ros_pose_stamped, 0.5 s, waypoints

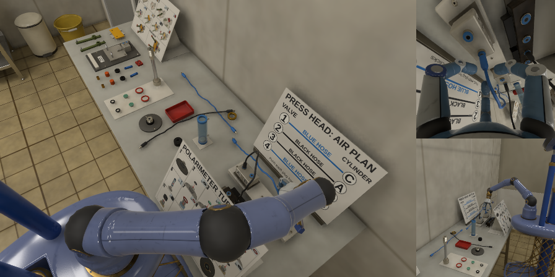R 575 -173 125, 7 33 -94, -46 85 26, 33, tips 0 -25 133, 21 12 132, -21 12 132. Base. Camera 160 -317 982, 35 47 -81, 80 -60 0
pose: {position: {x: 0.5750, y: -0.1733, z: 0.1251}, orientation: {x: -0.230, y: 0.958, z: 0.155, w: 0.074}}
gripper: {position: 0.0334}
thumb: {thumb_x: 0.0000, thumb_y: -0.0250, thumb_z: 0.1329}
index: {index_x: 0.0211, index_y: 0.0124, index_z: 0.1323}
middle: {middle_x: -0.0214, middle_y: 0.0123, middle_z: 0.1323}
base: {forward: 0.0000, left: 0.0000, turn_left: 0.000}

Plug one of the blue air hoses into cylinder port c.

pose: {position: {x: 0.5754, y: -0.1768, z: 0.1024}, orientation: {x: -0.234, y: 0.972, z: 0.003, w: 0.003}}
index: {index_x: 0.0210, index_y: 0.0123, index_z: 0.1322}
base: {forward: 0.0000, left: -0.0002, turn_left: 0.000}
